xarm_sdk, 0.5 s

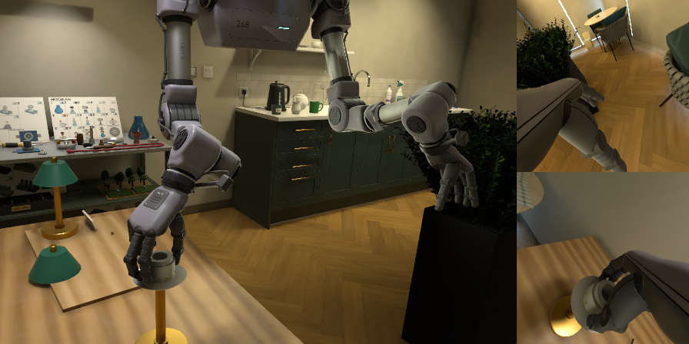R 461 -367 944, -1 0 -100, 52 -85 -1, 58, tips 15 10 124, 24 83 125, 5 83 125, -11 40 66, -27 38 59. L 534 282 1016, 19 -4 -98, 8 -100 5, 96, tips 15 12 123, 26 -105 124, 5 -106 125, -16 -106 122, -40 -102 103. Base. Camera 1093 -501 1303, -86 43 -27, 43 90 5
right.set_servo_cartesian([461.3, -367.2, 943.8, -179.6, 0.5, 31.4])
right.set_gripper_position(510)
right.move_thumb(14.7, 10.3, 124.3)
right.move_index(23.8, 82.8, 125.2)
right.move_middle(5.0, 83.2, 125.1)
right.move_ring(-11.3, 39.8, 65.6)
right.move_little(-27.1, 37.7, 59.4)
left.set_servo_cartesian([534.1, 281.8, 1016.4, 176.8, -10.5, 5.3])
left.set_gripper_position(850)
left.move_thumb(15.0, 12.0, 123.1)
left.move_index(25.9, -105.4, 124.4)
left.move_middle(5.0, -106.2, 125.3)
left.move_ring(-16.1, -106.4, 121.7)
left.move_little(-39.7, -102.0, 103.2)
base.move(0.0, 0.0, 0.0)

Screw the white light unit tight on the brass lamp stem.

right.set_servo_cartesian([460.9, -366.5, 944.5, -180.0, 0.2, 89.0])
right.move_thumb(14.8, 9.8, 124.3)
right.move_index(23.2, 82.4, 125.2)
right.move_middle(5.0, 83.0, 125.1)
right.move_ring(-11.4, 39.8, 65.7)
right.move_little(-27.3, 37.3, 58.7)
left.set_servo_cartesian([534.4, 281.7, 1016.4, 176.9, -10.6, 5.3])
base.move(0.0, 0.2, 0.0)
